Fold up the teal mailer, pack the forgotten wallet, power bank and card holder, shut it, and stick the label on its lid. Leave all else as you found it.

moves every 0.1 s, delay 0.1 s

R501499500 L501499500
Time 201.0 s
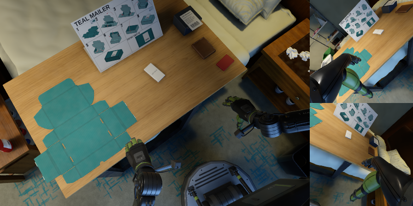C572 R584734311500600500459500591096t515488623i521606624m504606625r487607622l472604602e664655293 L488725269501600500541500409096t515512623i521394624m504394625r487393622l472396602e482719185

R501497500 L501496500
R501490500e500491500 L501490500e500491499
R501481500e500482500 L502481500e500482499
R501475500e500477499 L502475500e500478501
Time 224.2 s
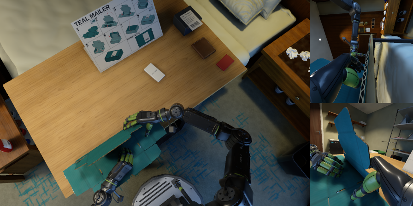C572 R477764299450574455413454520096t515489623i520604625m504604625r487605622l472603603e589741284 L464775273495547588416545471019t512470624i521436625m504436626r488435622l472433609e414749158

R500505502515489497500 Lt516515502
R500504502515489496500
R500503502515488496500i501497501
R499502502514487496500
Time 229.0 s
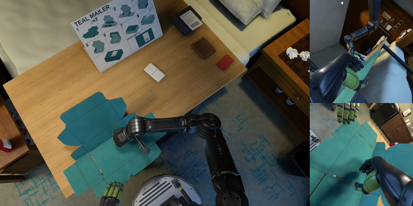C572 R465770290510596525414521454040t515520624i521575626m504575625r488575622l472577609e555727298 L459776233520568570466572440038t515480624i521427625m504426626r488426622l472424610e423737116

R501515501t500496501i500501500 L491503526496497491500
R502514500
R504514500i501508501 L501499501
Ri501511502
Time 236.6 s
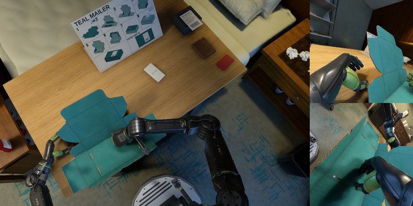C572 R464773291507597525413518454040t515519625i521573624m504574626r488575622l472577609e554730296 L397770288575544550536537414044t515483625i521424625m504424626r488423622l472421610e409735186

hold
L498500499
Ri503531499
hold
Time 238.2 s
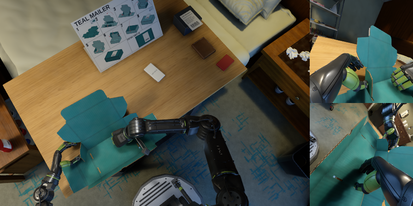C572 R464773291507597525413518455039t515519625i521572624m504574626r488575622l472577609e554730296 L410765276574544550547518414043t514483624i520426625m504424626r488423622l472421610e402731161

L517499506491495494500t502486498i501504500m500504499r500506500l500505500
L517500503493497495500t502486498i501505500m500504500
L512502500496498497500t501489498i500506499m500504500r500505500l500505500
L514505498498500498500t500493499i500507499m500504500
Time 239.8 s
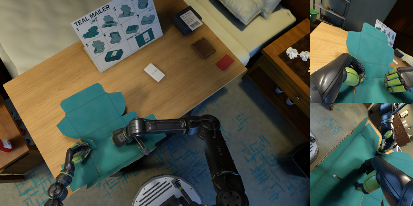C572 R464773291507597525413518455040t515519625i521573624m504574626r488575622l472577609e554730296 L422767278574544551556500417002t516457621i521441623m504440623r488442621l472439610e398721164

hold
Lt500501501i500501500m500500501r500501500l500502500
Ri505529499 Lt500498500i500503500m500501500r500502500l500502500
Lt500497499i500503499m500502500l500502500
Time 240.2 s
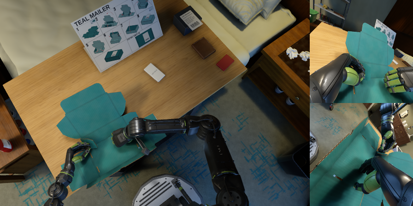C572 R464773291507597525413518455040t515519625i521573625m504574626r488575622l472577609e554730296 L422767279574544551556500417000t516456621i521443624m504442624r488443621l472441610e397721164

L500500501t500496499i500504499r500502500l500502500
Lt500496499m500502500l500502500
Lt500503502i500500501m500499501r500501500
Lt500506502i500499501m500498501r500501500l500501500
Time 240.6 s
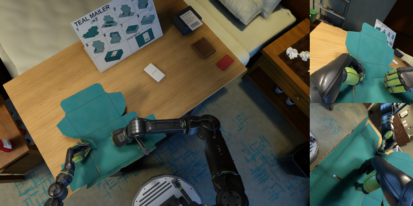C572 R464773291507597525413518455040t515519625i521573624m504574626r488575622l472577609e554730296 L422767279575544550556500417000t516455621i521444624m504445624r488446621l472443610e397721164

Lt500504501m500498501r500502500l500502500
Lt500497499i500503499m500500501
Lt501490497i500506498m500502500
Ri505528500
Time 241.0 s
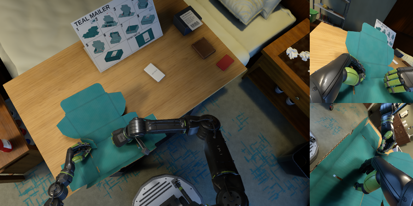C572 R464773291507597525413518455040t515519625i521573624m504574626r488575622l472577609e554730296 L422767279575544550556500417000t516457622i521445625m504445624r488447621l472445610e397721164

hold
Lt500501501i500501500m500499501r500501500l500501500
Lt500504501i499500500m500498501
Lt500503501i500501500
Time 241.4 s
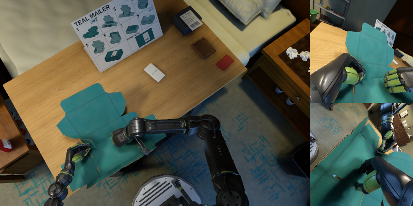C572 R464773291507597525413518455040t515519625i521573625m504574626r488575622l472577609e554730296 L422767279575544550556500417000t515456622i521444625m504446624r488448621l472446610e397721164

Lt500499500i500502500m500499501r500501500
Lt501493498i500505499m500501500
Lt501490496i500506498m500502499
Lt501490496m500502499
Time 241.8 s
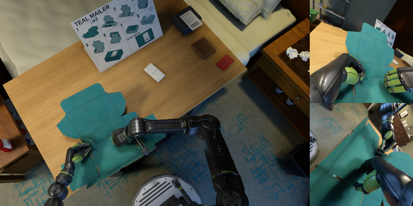C572 R464773291507597525413518455040t515519625i521573625m504574626r488575622l472577609e554730296 L422767279575544550556500417000t515456623i521446625m504447624r488449621l472447610e397721164

Lt500499500i500502499m500500501
Ri505527500 Lt500502501i499501500m500499501
L500500498t500504501i499499500m500497501r500498501l500498500
L499500497t500508501i500496500m500494501r500493501l500494500
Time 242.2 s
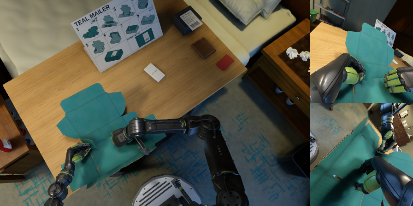C572 R464773291507597525413518455040t515519625i521573625m504574626r488575622l472577609e554730296 L422767279575544550556500417000t515456623i521445625m504447624r488449621l472446610e397721164

L498500496t500512501i500493500m500491501r500489500l500491500
L498500496t500509501r500492500l501494500
L497500497t500509501i500493501m500490501r500492500l500491500
L496499498i500495500m500490500r500494500l500493500
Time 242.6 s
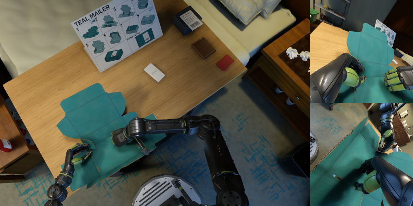C572 R464773291507597525413518455040t515519625i521573625m504574626r488575622l472577609e554730296 L422767277575544550556500417013t515467624i521439625m504440625r488439622l472438610e397721163

L495498499501500501500t500505500i500495500m500490500r500494500l500493500
L495498501t500504500i500496500m500491500r500495500l500495500
L494498502t500506500i500494500m500490500r500494500l500494500
L493497502501501500500t500506500i500494500m500491500r500495500l500495500
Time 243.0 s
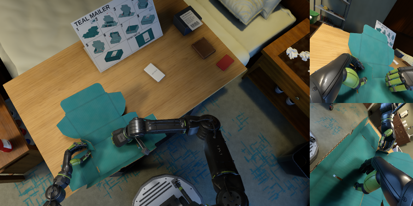C572 R464773291507597525413518455040t515519625i521573625m504574626r488575622l472577609e554730296 L419767277574544551556501417027t515473624i521433625m504429625r488432622l472430610e397721162

L492497502501501501500m500493501r500496500l500496500
Ri504526500 L491497502501501501500t500505500i500494500m500497501r500495500l500495500
L488497502504502503500i500494500m500502501
L486498501507504504500t500504500i500493500m500502500r500497500l500497500e503508501
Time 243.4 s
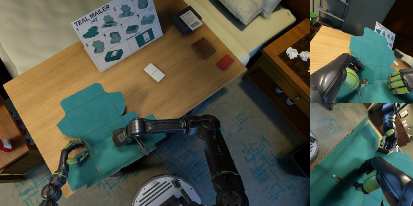C572 R464773291507597525413518455040t515519625i521573624m504574626r488575622l472577609e554730296 L416765278574544551555504416041t515479624i521427625m504421625r488426622l472424610e397720163

L486499497509506506500m500502500e504511500
L484498491511507508500i500499500r500499500
L474501480i500502500
L466501471501500500500
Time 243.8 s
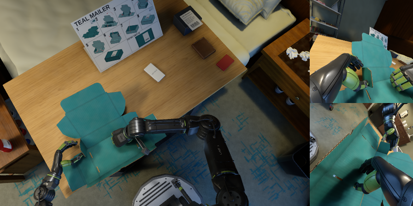C572 R464773291507597525413518455040t515519625i521573624m504574626r488575622l472577609e554730296 L409765275575544550546520414045t515482624i521422625m504423625r488424622l472422610e399725162

Ri504526501 L475501460497498498500
L493503453496498497500
L509504450496498497500
L520504451497498498500
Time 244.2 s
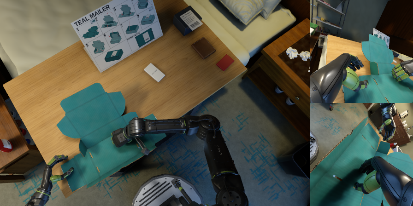C572 R464773291507597525413518455039t515519625i521572625m504574626r488575622l472577609e554730296 L401766257574544551549516414044t515482624i521423625m504423625r488423622l472422610e399722150

L524504452497498498500
L525505451496499497500
Ri505528500 L525505452496499497500
L525505453497499497500
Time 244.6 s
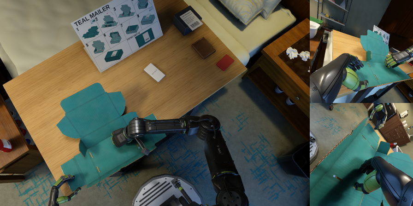C572 R464773291507597525413518455039t515519625i521572625m504574626r488575622l472577609e554730296 L411767236574544551552510415044t515482624i521423625m504423625r488423622l472422610e402714131

Ri505529499 L527505455497499497500
L531504460496499497500
Ri505529499 L539503480496499497500
Ri505529499 L543502501496499498500
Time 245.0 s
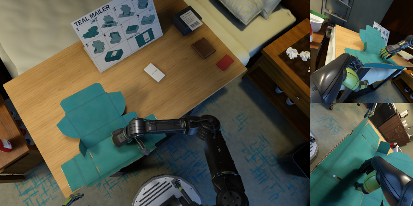C572 R464773291507596525413518455040t515519625i521572625m504574626r488575622l472577609e554730296 L424769218574544551555504417044t515482624i521423625m504423625r488423622l472422610e406701120

Ri505529499 L524499515
Ri505529499 L499495521499500499500
L485493526
L485491530
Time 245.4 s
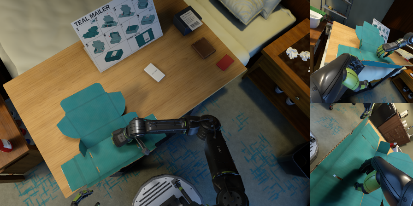C572 R464773291507596525413518455040t515519625i521573625m504574626r488575622l472577609e554730296 L431768224575544550556500417044t515482624i521424625m504423625r488423622l472422610e405703120

L495491532500499500500
L507493532t501499500m500501500r500502500l500501500
L515496525t501494499i500502500m500502499
L517498518t501490499i500504500m500503500r500504500l500504500
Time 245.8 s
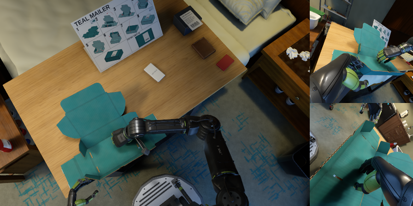C572 R464773291507596525413518455040t515519625i521573625m504574626r488575622l472577609e554730296 L431765237574544551556500417043t515482624i521425625m504424625r488424622l472422610e403710126

L515501515t501486497i500506499m500504499
L512503515t500492499i500504500r500505500l500505500
L508503513t500492498i500505499m500504499r500504500l500504500
Ri506529499 L504503510t500498500i500502500m500503500r500505500l501505500
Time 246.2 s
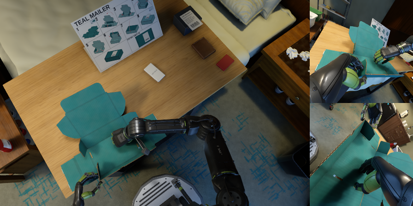C572 R464773291507596525413518455040t515519625i521573625m504574626r488575622l472577609e554730296 L437766243574544551556500417025t516469622i521430625m504428624r488429622l472427610e403716131

L502502508t500496500i500503500m500503500r500504500
L502502507t500502501i500500501m500501501
L503502506t500500501i500501500m500502500r500503500l500503499
L503501505t500497500i500502500m500502500r500503500l500503499
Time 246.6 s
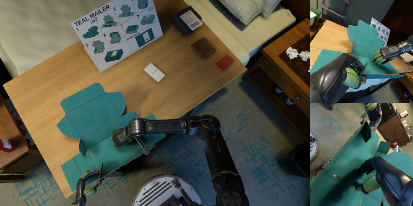C572 R464773291507596525413518455040t515519625i521573625m504574626r488575622l472577609e554730296 L438767246574544551556500417023t515469623i521432625m504431625r488433622l473431610e402718134

L503501504m500503500l500503500
Ri505528500 L503501503t501494499i500503500r500502500l500502500
L504500502t501493498i500503500m500503500r500502500l500502500
L504500501t501492498i500504500r500502500l500502500
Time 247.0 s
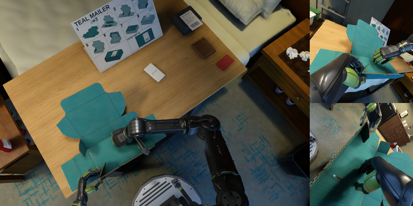C572 R464773291507596525413518455040t515519625i521573625m504574626r488575622l472577609e554730296 L439767248574544551556500417018t515467623i520435625m504434625r488436622l473435609e402720135

L503500501t501492498i500505499m500503499r500502500l500502500
Lt502492498i500506499m500503499r500502500l500502500
Lt502492498m500503499r500502500l500502500
Li500505499l500502500
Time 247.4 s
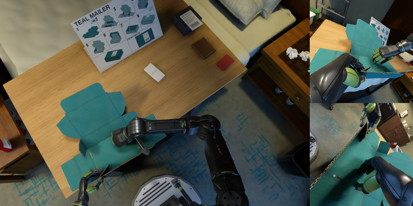C572 R464773291507596525413518455040t515519625i521573625m504574626r488575622l472577609e554730296 L440767247574544551556500417010t515462622i520438625m504437624r488439622l473437609e403721135

Lt501496499m500502500r500502500l500502500
Ri504528500 Lt501501501i500501500m500501501r500502500l500502500
Lt501502501m500500501r500502500
Lt501499500i500501500
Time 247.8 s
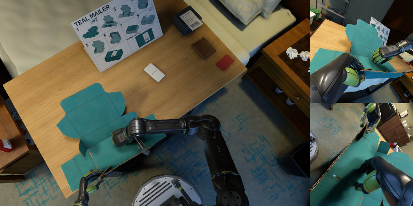C572 R464773291507596525413518455040t515519625i521573625m504574626r488575622l472577609e554730296 L440767248574544551556500417008t515462623i521440625m504439624r488440622l472439609e403721135

L502500500t501496499m500501500
L503500500t501494498
Lt501493498i500503499m500502499r500502499l500501500
Li500503499
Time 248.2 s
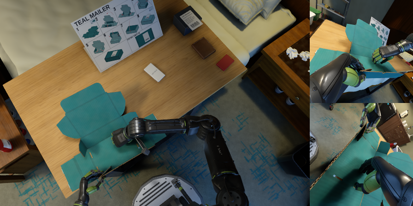C572 R464773291507597525413518455040t515519625i521573625m504574626r488575622l472577609e554730296 L441767247574544551556500417007t515462622i521440625m504439625r488440622l472440609e403721134

Lt501493498i500504499m500502499r500503499
Lt501493498m500502500
Ri505529499
Lm500502500l500501500
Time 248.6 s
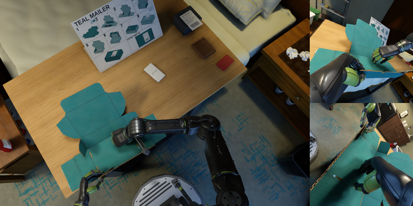C572 R464773291507597525413518455040t515519625i521573625m504574626r488575622l472577609e554730296 L441767247574544551556500417003t515460622i521442624m504441624r487440622l472441609e403721134

L499500501l500502500
L497500502t501496499i500502500r500502499l500501500
L496500502t500499500i500501500m500500499r500501500l500499500
Ri505529499 L495500501t500501500i500499500m500498500r500498500l500497500
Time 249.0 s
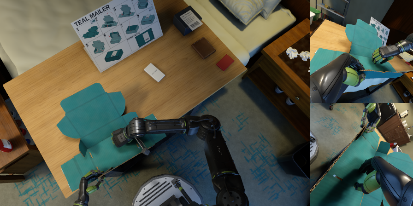C572 R464773291507597525413518455040t515519625i521573625m504574626r488575622l472577609e554730296 L440767248575544550556500417004t515460623i521442624m504441625r487441622l472442609e403721135

L494500499t500503500i500496500m500496500r500495500l500495500
L494500498t500499499i500500499m500499500r500499500l500499500
L496499498t500500499i500499499m500498500r500498500l500498500
L497499497t500507500i500493500m500492501r500491500l500491500
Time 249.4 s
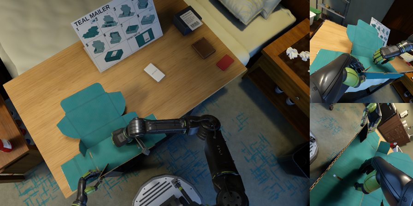C572 R464773291507597525413518455040t515519625i521573625m504574626r488575622l472577609e554730296 L438767247574544551556500417011t515465623i521439624m504439624r487438622l472439609e402720135

L497498496t500512501i500489501r500490500l499488500
L497498495t500514501i500487501m500492501r500491500l500490500
L497498494t500509501i500493501l500494500
L496498493t500506500i500495500m500495500r500496500l501495500
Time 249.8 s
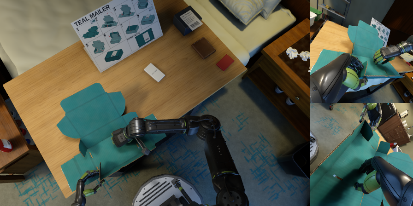C572 R464773291507597525413518455040t515519625i521573625m504574626r488575622l472577609e554730296 L437766245574544551556500417034t515477624i521427625m504430625r487428622l472427609e402718133

L493497489i500498500
L490497487t500503500i500497500m500496500r500496500l500496500
L489498488i500499500m500497500
L489499491l500498500
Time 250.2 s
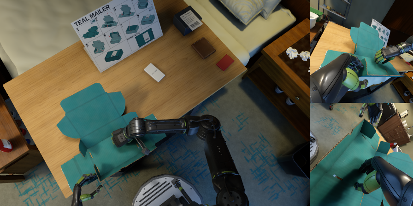C572 R464773291507597525413518455040t515519625i521573625m504574626r488575622l472577609e554730296 L434765240574544551556500417042t515481624i521423625m504425625r487424622l472422609e403714129

L493500496
Ri506528500
hold
hold
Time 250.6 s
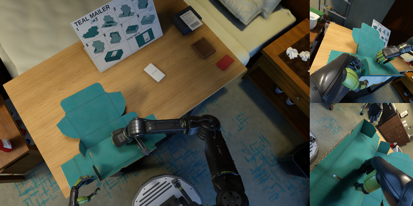C572 R464773291507596525413518455040t515519625i521573625m504574626r488575622l472577609e554730296 L432765238574544551556500417044t515482624i521423625m504423625r487423622l472421609e403711128

hold
Ri505528499
hold
L500500501
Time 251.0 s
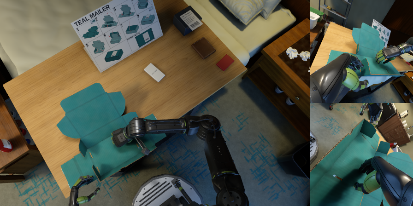C572 R464773291507596525413518455040t515519625i521573625m504574626r488575622l472577609e554730296 L432765238574544551556500417044t515482624i521423625m504423625r487423622l472421609e403712128

hold
hold
R509494501t500498500i505530499m500502500r500501500l500502500 L500489501502501505500t500499500i500502500m500502500r500502500l500502500
R517474507i505531499 L500480501504502511500t501496500m500501500
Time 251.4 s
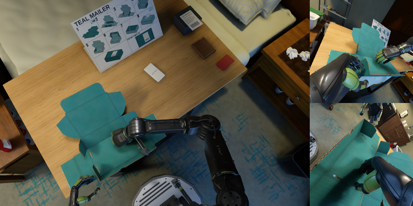C572 R465773291507597525413518455041t515519625i521576625m504574626r488575622l472577609e554730296 L432765239574544551556501417044t515482624i521423625m504424625r487423622l472421609e403712128

R527464517i502512499 L501479501505503515500t501492499i500504499m500502499
R536466521500500500500i496483502r500501500 L503483501506503517500t500498500i500501500m500501500
R538479520496503502500i495476502 L504485502506503517500t500502500
R535489519492507505500i496479500 L503486503505503518500
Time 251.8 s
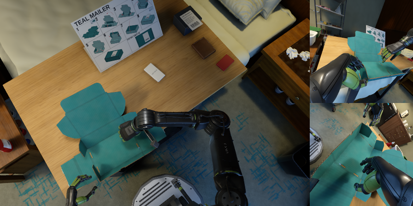C572 R476760298508597525413519455052t515517625i523592626m503576626r488576622l473579609e563724300 L431757239565556552550520416036t515477624i521426625m504425625r487425622l472423609e404709125

R530495516489509506500i499490499 L502486505504502518500
R526497514488510507500 L502487505504502517500
R521498511489510507500 L502489506502503515500
R518498509490509506500 L501491506500503513500
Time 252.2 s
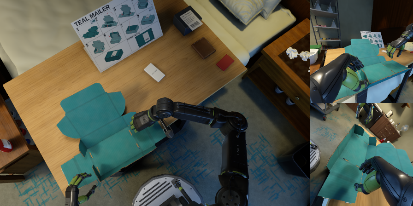C572 R488758304501600508406504465045t515517625i521577625m503576626r488577622l473579609e579723298 L432752241551568553540536416040t515480624i521426625m504426625r487425622l472423609e404708124

R517498508491508506500 L501492507499504512500
R519498509490509507500 L502493508498505513500
R522498511488510507500 L502492510497506515500e493495515
R523499513487511508500 L502492511496508516500
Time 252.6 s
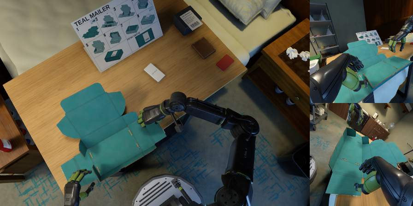C572 R496757307491599494403490478045t515517625i521577625m503576626r488577622l473579609e591723294 L431750245540577549527541413040t515480624i521426625m504426625r487425622l472423609e401704129

R521499515487511509500 L502493512495510516500
R515501518487511508500 L501494512494511515500
R509502520487511508500 L501495512493511514500
R501504520487511508500e501506497 L500495512493512514500
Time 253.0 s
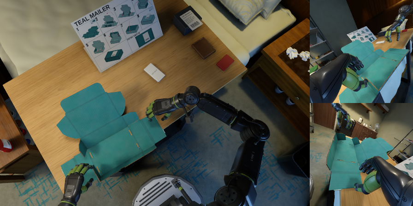C572 R502757313477594477403476497045t515517625i521577625m503576626r488577622l473579609e600723289 L431748250528588538505538408040t515480624i521426625m504426625r487425622l472423609e397701137

R494506519487511508500 L501496512493512513500
R490507518487511508500 L501496512493512512500e493488527
R488507516487512509500 L501496512493513511500
R487506515488512509500 L501496511493514511500
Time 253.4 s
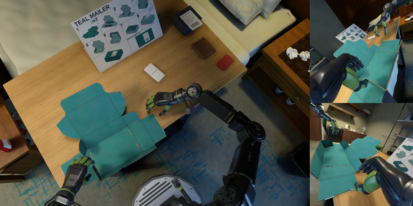C572 R499760322461585464408465519045t515517625i521577625m503576626r488577622l473579609e598727289 L431747255516596524482527405040t515480624i521426625m504426625r487425622l472423609e394697149

R486507514488511508500 L501497511493514511500
R485507514487511508500 L501497511494514511500
R485507514487511508500 L501498511494514511500
R486506514487511508500 L501500511494514510500
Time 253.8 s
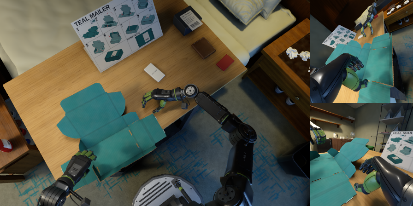C572 R492763328444571457418460541045t515517625i521577625m503576626r488577622l473579609e592734288 L431746260504599512459513410040t515480624i521426625m504426625r487425622l472423609e393693161

R485506514487512509500 L501501511494514510500
R484507512488512509500 L501503510495515510500
R482507511488511508500e482513496 L502504509495515510500
R476507509489510507500e477511498 L502507507495515510500
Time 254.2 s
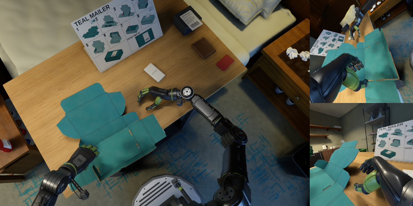C572 R485765334428554456432460562045t515517625i521577625m503576626r488577622l473579609e585742286 L431747265490599504439498420040t515480624i521426625m504426625r487425622l472423609e394691173

R469507506491508506500 L502508506496515510500
R460509496495505503500 L502510505496515509500
R456508486 L501512504497514509500
R469505486 L502526504498509506500
